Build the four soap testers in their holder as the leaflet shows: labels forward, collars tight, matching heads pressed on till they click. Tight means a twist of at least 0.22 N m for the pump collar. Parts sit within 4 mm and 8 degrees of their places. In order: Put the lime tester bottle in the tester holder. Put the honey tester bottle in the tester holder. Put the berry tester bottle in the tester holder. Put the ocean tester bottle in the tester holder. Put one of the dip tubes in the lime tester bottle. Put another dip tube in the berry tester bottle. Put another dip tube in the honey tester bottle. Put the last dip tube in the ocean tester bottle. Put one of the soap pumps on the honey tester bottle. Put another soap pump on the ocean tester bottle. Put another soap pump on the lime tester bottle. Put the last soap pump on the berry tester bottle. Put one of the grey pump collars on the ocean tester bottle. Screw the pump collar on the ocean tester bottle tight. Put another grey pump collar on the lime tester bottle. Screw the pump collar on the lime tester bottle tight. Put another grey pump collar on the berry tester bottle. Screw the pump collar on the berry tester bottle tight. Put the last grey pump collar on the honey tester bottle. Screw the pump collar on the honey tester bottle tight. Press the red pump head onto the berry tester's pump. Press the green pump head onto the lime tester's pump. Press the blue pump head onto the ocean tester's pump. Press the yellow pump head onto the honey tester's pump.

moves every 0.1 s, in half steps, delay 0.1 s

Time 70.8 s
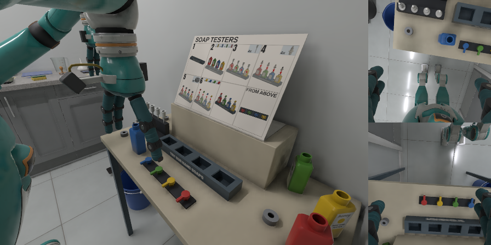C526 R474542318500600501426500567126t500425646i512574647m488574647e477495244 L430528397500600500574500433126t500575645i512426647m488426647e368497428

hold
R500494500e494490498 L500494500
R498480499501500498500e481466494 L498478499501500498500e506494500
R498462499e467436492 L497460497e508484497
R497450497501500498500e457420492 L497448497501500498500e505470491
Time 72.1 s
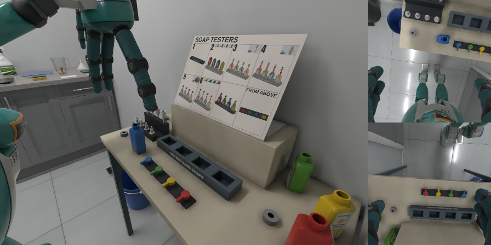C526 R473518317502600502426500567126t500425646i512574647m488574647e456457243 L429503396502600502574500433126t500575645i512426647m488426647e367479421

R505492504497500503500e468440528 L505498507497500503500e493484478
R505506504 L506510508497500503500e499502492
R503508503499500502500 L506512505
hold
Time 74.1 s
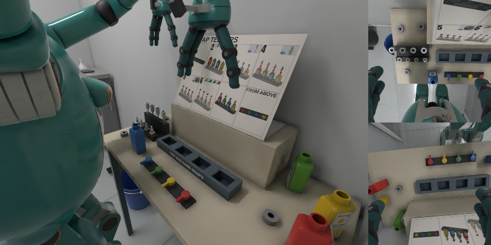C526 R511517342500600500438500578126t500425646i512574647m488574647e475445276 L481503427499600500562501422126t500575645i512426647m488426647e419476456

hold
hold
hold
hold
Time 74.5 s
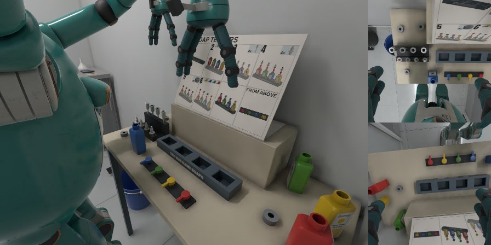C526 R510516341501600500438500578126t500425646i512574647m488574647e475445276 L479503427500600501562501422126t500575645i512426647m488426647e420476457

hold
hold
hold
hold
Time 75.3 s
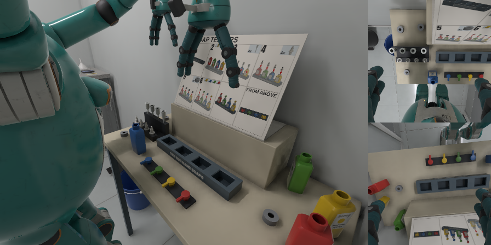C526 R510517342500600500438500578126t500425646i512574647m488574647e475445277 L480503427500600501562501422126t500575645i512426647m488426647e420476457

R513494488504504498500
R519492482505504497500
R522490477508506497500e494510473
R525490474510508498500e494510471
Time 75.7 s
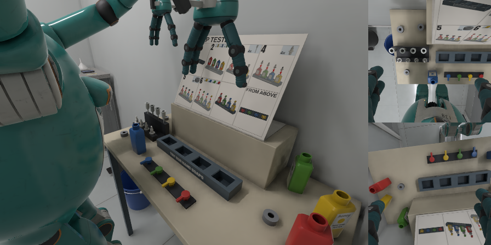C526 R514515338502600504440498580126t500425646i512574647m488574647e476447273 L480503427500600501562501422126t500575645i512426647m488426647e420476457

R529490470510508498500
R532492467510508498500
R534498464510508498500
R536500462513508498500
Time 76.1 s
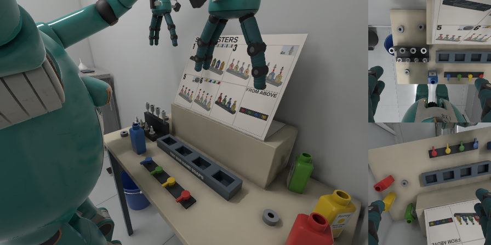C526 R520513332504599512445492583126t500425646i512574647m488574647e475451265 L480503427500600501562501422126t500575645i512426647m488426647e420476457

R536506462514506499500
R534512464513506501500e509540460
R535518466513506503500e514546462
R534526474513502503500e520550465
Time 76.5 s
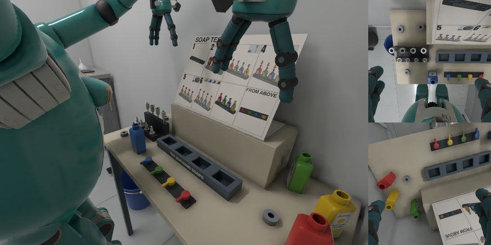C526 R528515324504597522449483584126t500425646i512574647m488574647e476459256 L480503427500600501562501422126t500575645i512426647m488426647e420476457

R531532479510500504500e523550470
R529538485509498505500e531552477
R525546495510496506500e536554483
R524548505508494507500e536550492
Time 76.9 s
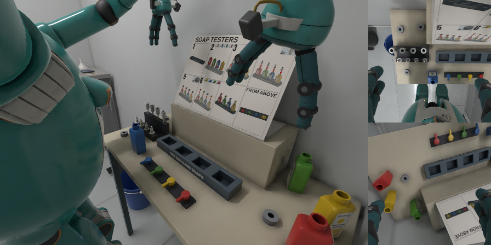C526 R535522320500595531450473582126t500425646i512574647m488574647e482470249 L480503427500600501562501422126t500575645i512426647m488426647e420476457

R521550516505490507500e543548503
R517550523503488505500e545544510
R513546530500486503500e544538514
R510546535497484503500
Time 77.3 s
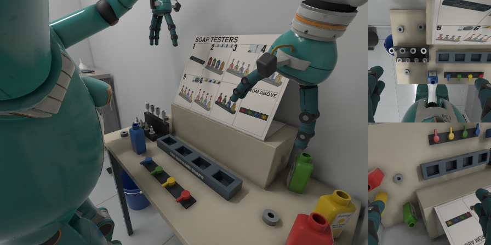C526 R539533324493594535445468577126t500425646i512574647m488574647e491481249 L480503427500600501562501422126t500575645i512426647m488426647e420476457

R508544539496484502500
R508542539493482499500e542518537
R506534539491480498500e540510540
R504526541490480496500e536500541 Le500498500
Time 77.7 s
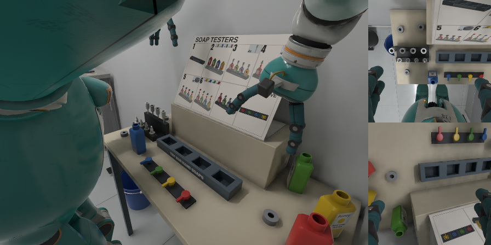C526 R541543332488595529435470570126t500425646i512574647m488574647e501487255 L480503427500600501562501422126t500575645i512426647m488426647e420476457

R504524535488482495500e534494543
R505520531487482494500e528494541
R506514527488484492500e523484541
R509512523488484492500e518482540
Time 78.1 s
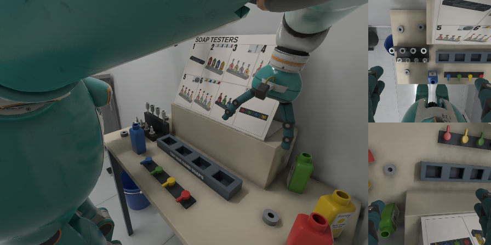C526 R542548339488598519425479562126t500425646i512574647m488574647e508486265 L480503427500600501562501422126t500575645i512426647m488426647e420475457

R509502521488486490500e515482537
R508502515487488491500e512482535
R508502512488488492500e509480532
R511496509489490491500e505480525
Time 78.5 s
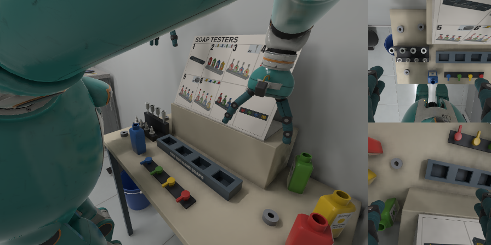C526 R544549343493599508417490555126t500425646i512574647m488574647e512482273 L480503427500600501562501422126t500575645i512426647m488426647e420476457

R508496507491492492500e503482521
R507494504492494493500e500482516
R507496504494496495500
R506496502495496496500
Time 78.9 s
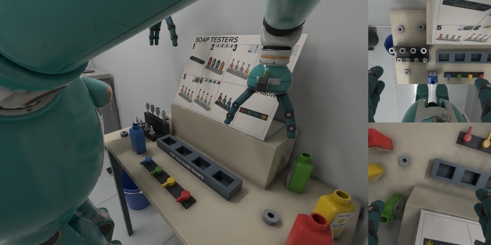C526 R546548344499600501414498551126t500425646i512574647m488574647e512478278 L480503427500600501562501422126t500575645i512426647m488426647e420476457

hold
R500500500
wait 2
R520504496500490500500t500505500i500495500m500495500
R540510490500478500500t500512500i500488500m500488500
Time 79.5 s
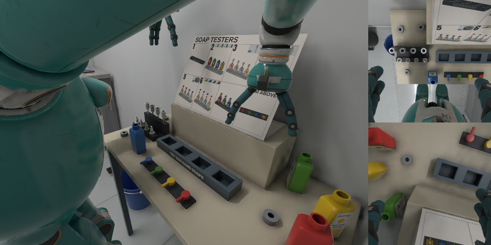C526 R547547345500600500413500550126t500425646i512574647m488574647e513477279 L480503427500600501562501422126t500575645i512426647m488426647e420476457

R567518484500464500500
R588522481500454500500t500510499i500489499m500489499
R599524483500450500500t500507500i500489500m500489500
R601524490500448497500t500506500i500489500m500489500
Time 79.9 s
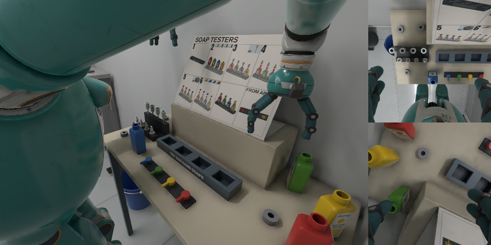C526 R560551341499600500404499527107t500437646i512561647m488561647e516481283 L480503427500600501562501422126t500575645i512426647m488426647e420476457

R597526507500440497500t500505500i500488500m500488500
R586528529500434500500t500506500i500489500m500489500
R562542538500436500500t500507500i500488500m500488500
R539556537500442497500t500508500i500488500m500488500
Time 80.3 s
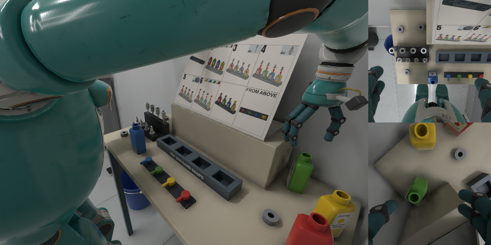C526 R581556343499600500402499482086t500444646i512548647m488548647e522490299 L480503427500600501562501422126t500575645i512426647m488426647e420476457

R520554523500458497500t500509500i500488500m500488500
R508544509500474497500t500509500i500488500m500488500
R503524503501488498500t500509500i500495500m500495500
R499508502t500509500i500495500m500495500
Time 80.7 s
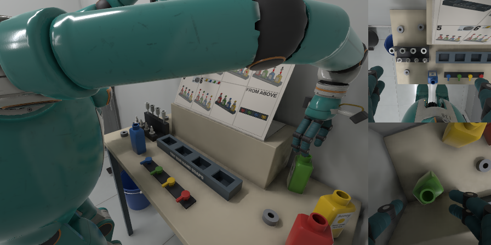C526 R587567348500600500413500451063t500454646i512534647m488534647e524499309 L480503427500600501562501422126t500575645i512426647m488426647e420476457

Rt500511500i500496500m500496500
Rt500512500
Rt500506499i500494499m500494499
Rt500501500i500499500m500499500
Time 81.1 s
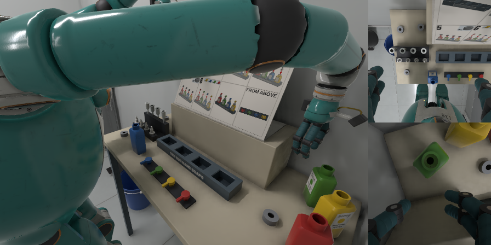C526 R587569348500600500413500450046t500466646i512529647m488529647e524499309 L480503427500600501562501422126t500575645i512426647m488426647e420476457

R501500498500506500500t500493500i500510500m500510500
R504500495500522500500t500492500
R506498490500542500500t500494500e499494504
R509496481498562499500
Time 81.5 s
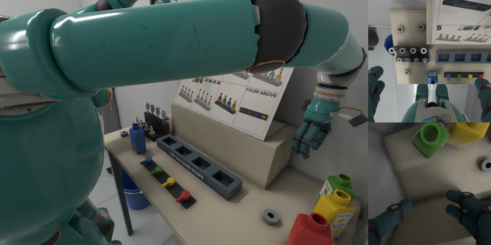C526 R587568348500600500410500457053t500464646i512534647m488534647e524499309 L480503427500600501562501422126t500575645i512426647m488426647e420476457

R510496479498568499500
R509500484500562500500
R506502490501550498500
R504502493501540498500
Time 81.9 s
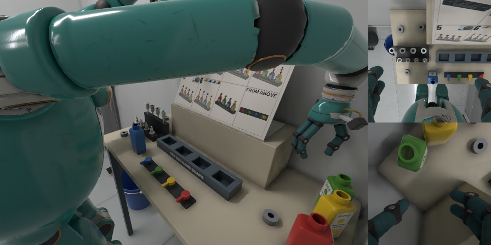C526 R589568344500600500400500503059t500461646i512537647m488537647e524498309 L480503427500600501562501422126t500575645i512426647m488426647e420476457

R502502494500532500500
R501504496500530500500
R503506497500528500500
R501506498500526500500
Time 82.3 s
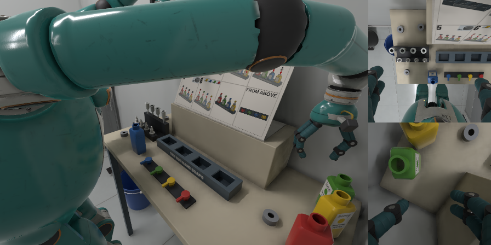C526 R590569343500600500404500530059t500461646i512537647m488537647e524499309 L480503427500600501562501422126t500575645i512426647m488426647e420476457

R500504500500522500500
hold
hold
R500498500500512500500t500504500i500497500m500497500
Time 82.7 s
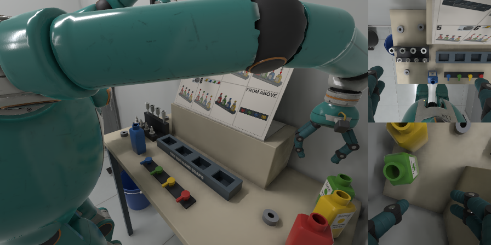C526 R590569342500600500410500544059t500461646i512537647m488537647e524499309 L480503427500600501562501422126t500575645i512426647m488426647e420476457

R500496497500524500500t500505500i500495500m500495500
R504494493500534500500t500505500
R506494484498546499500t500505500i500495500m500495500
R513494466498566499500t500505500i500495500m500495500
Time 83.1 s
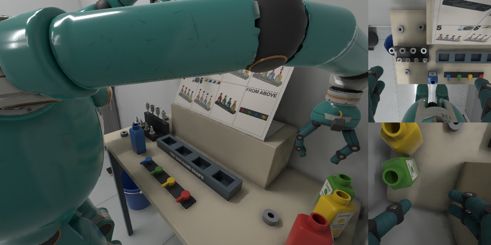C526 R590569342500600500418500558052t500465646i512534647m488534647e524499309 L480503427500600501562501422126t500575645i512426647m488426647e420476457

R521494449500582500500t500501500i500499500m500499500
R524500439501590498500t500507498i500494499m500494499
R523506440500588497500t500502500i500497500m500497500
R515506458498572499500t500507499i500495499m500495499
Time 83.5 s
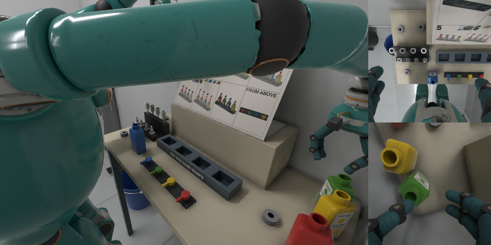C526 R594568332500600500464500593044t500469645i512530647m488530647e524500307 L480503427500600501562501422126t500575645i512426647m488426647e420476457

R507506480500554500500t500499500i500500501m500500501
R504506493500540500500t500499500i500501500m500501500
R503506497500528500500i500501500m500501500
R501504498500514500500
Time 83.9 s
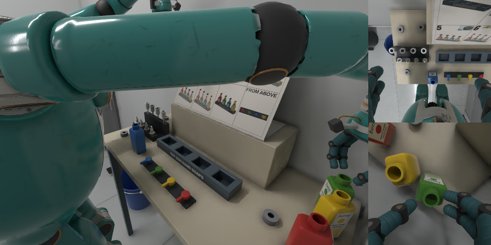C526 R596569326500600500508500600039t500472645i512528647m488528647e525503307 L480503427500600501562501422126t500575645i512426647m488426647e420476457

hold
hold
R500504503500496500500
R502510504500494500500
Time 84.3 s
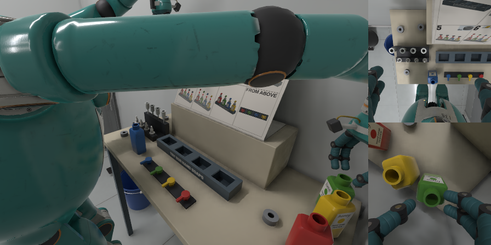C526 R597570325500600500514500599040t500471645i512528646m488528646e525503308 L480503427500600501562501422126t500575645i512426647m488426647e420476457

R500514503
R500514500500498500500
R500516500
R500518500
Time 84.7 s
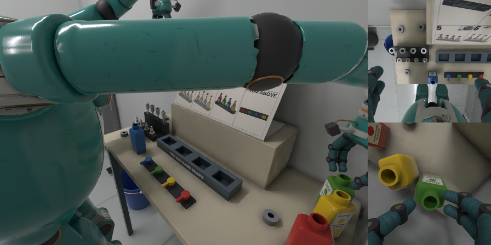C526 R597572326500600500511500599040t500471645i512528646m488528646e525505308 L480503427500600501562501422126t500575645i512426647m488426647e420476457

R500512500
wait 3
Rt500504500i500496500m500496500
hold
Ri500496500m500496500
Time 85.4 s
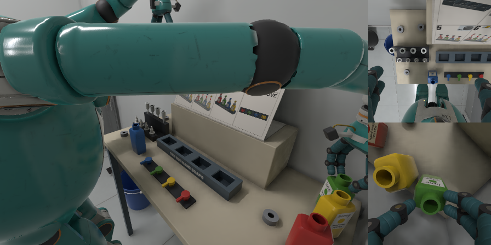C526 R597575326500600500511500599039t500472645i512527646m488527646e525507309 L480503427500600501562501422126t500575645i512426647m488426647e420476457

Rt500504500i500496500m500496500
Rt500504500i500496500m500496500
Ri500496500m500496500
Rt500504500i500496500m500496500
Rt500504500i500496500m500496500
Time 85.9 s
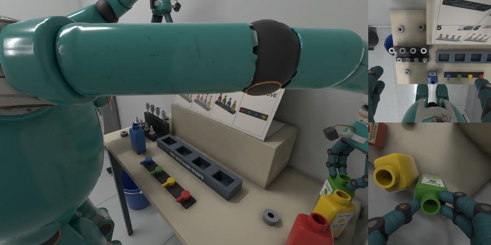C526 R597575326500600500511500599024t500479645i512520646m488520646e525507309 L480503427500600501562501422126t500575645i512426647m488426647e420476457

Ri500496500m500496500
Rt500499500i500496500m500496500
R500498500i500501500m500496500
R500496500t500502500i500499500m500499500
R500486500500498500500t500509498i500496499m500497499
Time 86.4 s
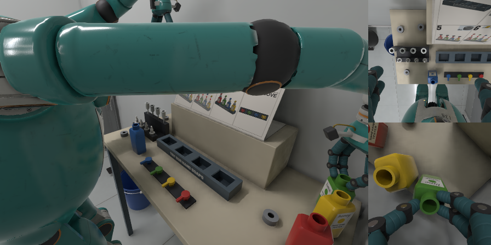C526 R597575326500600500511500599022t500479645i512518647m488516647e525507309 L480503427500600501562501422126t500575645i512426647m488426647e420476457

R500466500t500511497i500493498m500496498
R499440502500494500500t500506498i500495498m500497498
R497412500500490500500t500506498i500494498m500495498
R494394500500486500500t500507498i500493498m500494498
